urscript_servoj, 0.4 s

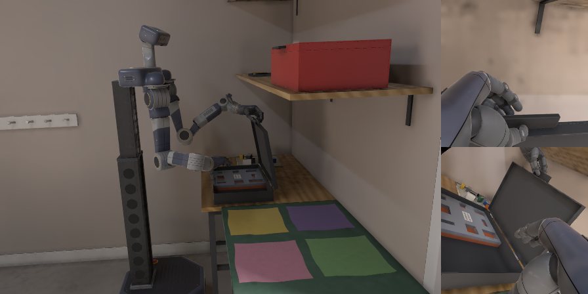R joints 57 9 1 89 70 -115 -92, 354 -302 202, 29 44 -85, 47 70 53, 96, tips 15 -12 123, 21 106 124, 4 106 125, -13 107 122, -28 104 102. L joints -43 33 47 101 19 -63 7, 597 32 392, 36 -70 -61, -93 -18 -33, 20, tips 15 -30 125, 21 -64 125, 4 -64 125, -12 -65 122, -28 -67 109. Torso joints 740. Base. Camera 286 -1839 721, 5 97 -25, 100 -6 -4
servoj([0.9961, 0.1500, 0.0150, 1.5470, 1.2240, -2.0097, -1.6023]) # right
rq_move(0) # right
set_thumb([0.015, -0.012, 0.123]) # right
set_index([0.021, 0.106, 0.124]) # right
set_middle([0.004, 0.106, 0.125]) # right
set_ring([-0.013, 0.107, 0.122]) # right
set_little([-0.028, 0.104, 0.102]) # right
servoj([-0.7489, 0.5724, 0.8273, 1.7566, 0.3395, -1.1027, 0.1268]) # left
rq_move(203) # left
set_thumb([0.015, -0.030, 0.125]) # left
set_index([0.021, -0.064, 0.125]) # left
set_middle([0.004, -0.064, 0.125]) # left
set_ring([-0.012, -0.065, 0.122]) # left
set_little([-0.028, -0.067, 0.109]) # left
set_torso([0.740])
set_base([0.000, 0.000, 0.0000])

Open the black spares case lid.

servoj([0.9959, 0.1506, 0.0149, 1.5476, 1.2245, -2.0098, -1.6006]) # right
servoj([-0.6985, 0.6944, 0.8289, 1.6379, 0.2668, -1.1307, 0.1411]) # left
